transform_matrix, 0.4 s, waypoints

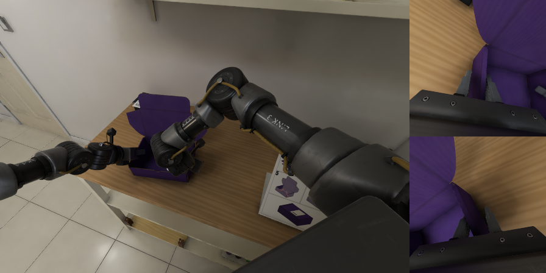R 570 -174 43, 50 -36 -79, -75 -63 -19, 32. L 702 26 53, 47 -55 -69, -58 -78 23, 29. Base. Head -24 46. Camera 122 -33 672, 64 -28 -72, -40 -91 0
right matrix: 0.430 -0.750 0.503 0.570 -0.687 -0.633 -0.357 -0.174 0.586 -0.191 -0.787 0.043; gripper: 0.032
left matrix: 0.670 -0.575 0.469 0.702 -0.291 -0.785 -0.547 0.026 0.683 0.231 -0.693 0.053; gripper: 0.029
base: 0.000 0.000 0.000
head: -0.417 0.803

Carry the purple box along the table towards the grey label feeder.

right matrix: 0.433 -0.751 0.499 0.571 -0.682 -0.635 -0.363 -0.176 0.589 -0.183 -0.787 0.039; gripper: 0.051
left matrix: 0.668 -0.576 0.471 0.704 -0.296 -0.786 -0.542 0.030 0.683 0.223 -0.696 0.050; gripper: 0.050
head: -0.414 0.802
